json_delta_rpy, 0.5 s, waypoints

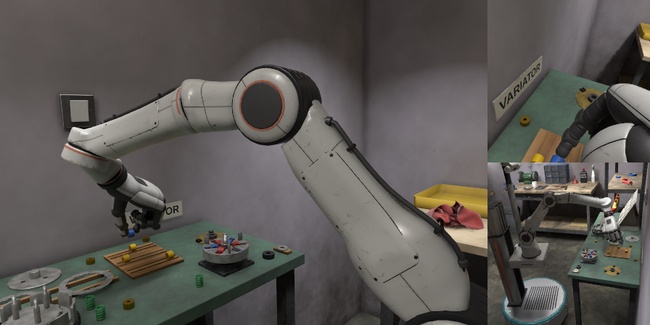R 774 -136 84, 40 -9 -91, -26 -97 -1, 0, tips 31 52 178, 31 84 177, 9 62 105, -14 56 94, -30 54 88. Camera 66 444 370, 53 -84 -14, -85 -53 -3

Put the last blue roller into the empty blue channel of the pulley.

{"arm": {"position": {"x": -158.7, "y": -54.5, "z": 79.1}, "rotation": {"roll": 4.1, "pitch": 14.2, "yaw": 2.1}, "thumb": {"thumb_x": 1.0, "thumb_y": 7.6, "thumb_z": -2.2}, "index": {"index_x": -0.7, "index_y": -6.0, "index_z": -1.6}, "middle": {"middle_x": -0.1, "middle_y": -0.7, "middle_z": 0.8}, "ring": {"ring_x": -0.1, "ring_y": 0.0, "ring_z": 0.0}, "little": {"little_x": 0.8, "little_y": 0.3, "little_z": 0.3}}}
